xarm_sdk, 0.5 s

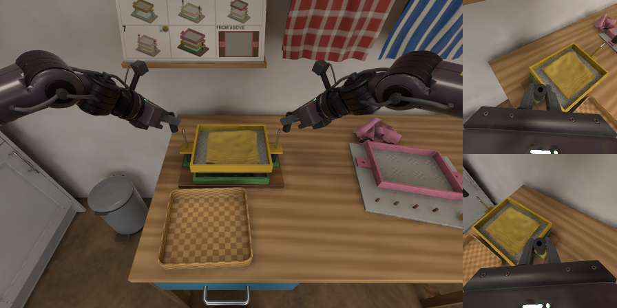R 607 -165 233, 54 46 -70, 65 -76 0, 21. L 607 170 232, 54 -45 -71, -64 -77 0, 21. Base. Head 0 47. Camera 135 0 593, 68 0 -73, 0 -100 0
right.set_servo_cartesian([607.5, -164.8, 233.0, 179.7, -45.2, 40.6])
right.set_gripper_position(163)
left.set_servo_cartesian([606.8, 169.6, 232.2, 179.9, -45.0, -39.6])
left.set_gripper_position(163)
base.move(0.0, 0.0, 0.0)
head.move(0.0, 47.0)

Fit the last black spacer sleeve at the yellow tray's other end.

right.set_servo_cartesian([623.8, -153.1, 228.9, 179.7, -45.3, 40.6])
right.set_gripper_position(0)
left.set_servo_cartesian([624.2, 154.1, 228.0, 179.9, -45.2, -39.6])
left.set_gripper_position(0)
